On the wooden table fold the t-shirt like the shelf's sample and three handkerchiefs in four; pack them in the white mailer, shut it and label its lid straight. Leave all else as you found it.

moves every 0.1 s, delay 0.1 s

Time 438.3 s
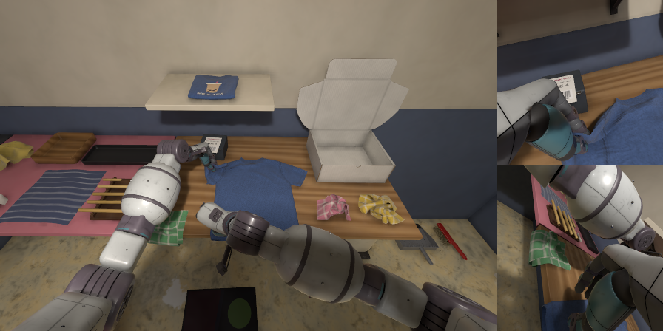C543 R474663353499593537418478552036t521530653i530586654m506586654e605631284 L464670431538592506503505400000t518454654i531439654m506437653e421636290 E500543

R496505506491485496500
R496505506492485497500
R496506505492486497500
R497507506492486496500
R496509506491485496500
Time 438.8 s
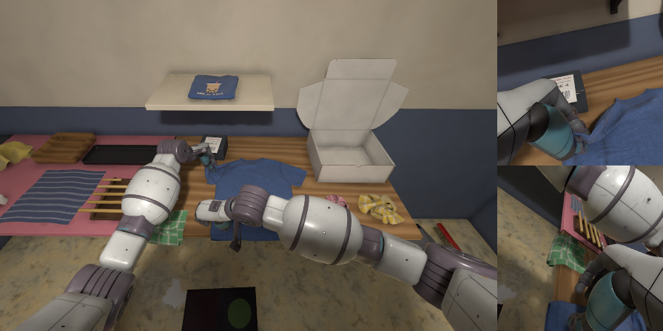C543 R472666355498597523405491531036t521530653i530586654m506586654e605618298 L464671431538592506503505400000t518454654i531439654m506437653e421636290 E500543

R496511506492486497500
R496514505493488497500
R498515503495492498500
R499512503
R499507501
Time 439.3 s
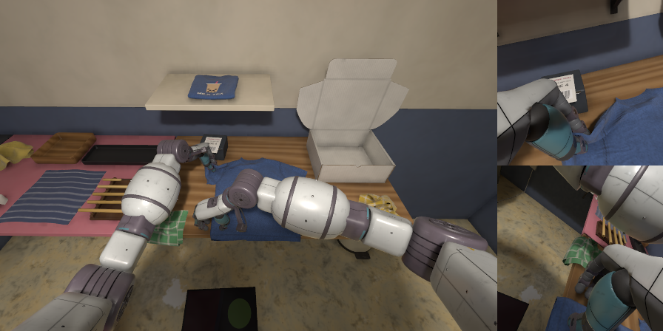C543 R471672357500599512401499511036t521530653i530586654m506586654e600613305 L464671431539592505503505400000t518454654i531439654m506437653e421636290 E500543

hold
hold
hold
hold
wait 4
R501504499
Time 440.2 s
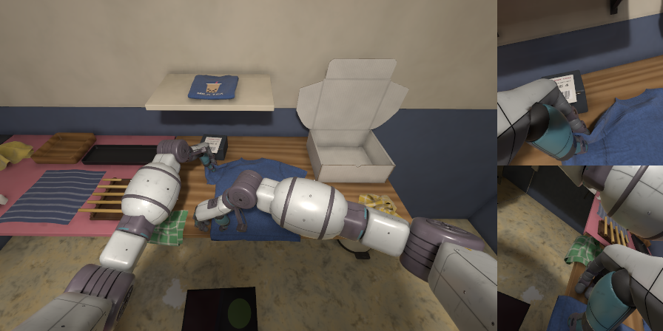C543 R471673357500599512401499511036t521530653i530586654m506586654e600613305 L464670431539592506503505400000t518454654i531439654m506437653e421636290 E500543

R502507499
hold
hold
R500500500
hold
hold
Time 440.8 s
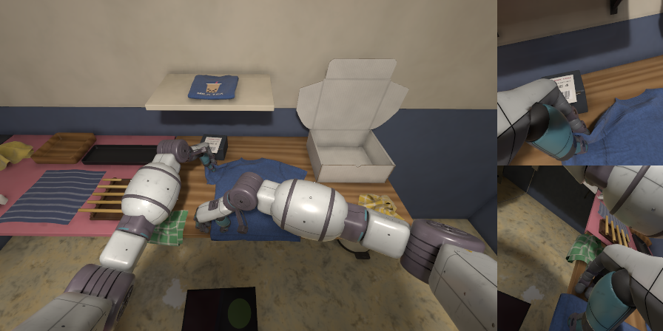C543 R471675357500599512401499511036t521530653i530586654m506586654e600614304 L464670431539592506503505400000t518454654i531439654m506437653e421636290 E500543

R500501500
R500502500
R500502500
R500502501
R500502501
R500502500
